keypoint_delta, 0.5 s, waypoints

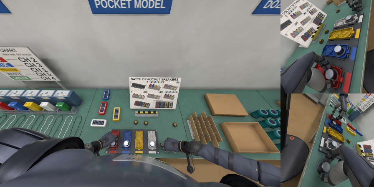R 193 775 69, 0 100 0, -96 0 27, 33, tips 15 21 125, 24 69 126, 6 70 126, -10 40 66, -21 39 59. L -197 761 103, 0 100 0, -68 0 -73, 32, tips 16 -21 125, 23 -68 126, 6 -68 125, -10 -43 56, -22 -42 51. Base. Camera 801, 0 81 58, 100 0 0

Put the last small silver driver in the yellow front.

R500500500479499506521499494t501511498i499489498m500492498r500500500l500500499 L431472504492500492507500508t499503500i501492500m500492500r500503508l500502506 B500500500
